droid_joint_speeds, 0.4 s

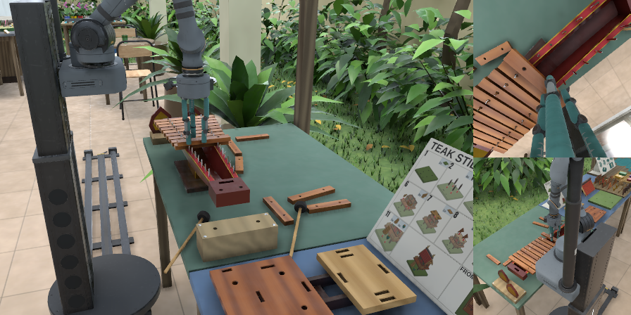R joints 85 -68 37 131 -3 13 -20, 342 -238 163, 0 0 -100, 0 -100 0, 41. Torso joints 855. Base. Camera 83 -1492 614, 28 88 -38, 95 -30 0

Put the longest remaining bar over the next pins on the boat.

[-0.02, 0.00, 0.15, -0.02, -0.12, -0.14, 0.21, 0.77, 0.000, 0.000, 0.000, 0.000]
